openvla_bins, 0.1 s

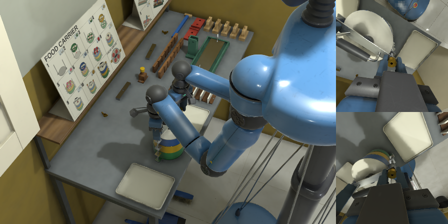R 48 -11 1774, -1 66 75, 77 -47 43, 25. L -41 88 1689, 0 67 75, -14 74 -66, 25. Base. Camera 2315, 0 -67 -74

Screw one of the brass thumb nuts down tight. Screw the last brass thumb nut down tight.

128 128 128 128 128 128 109 128 128 128 128 128 128 108 128 128 128
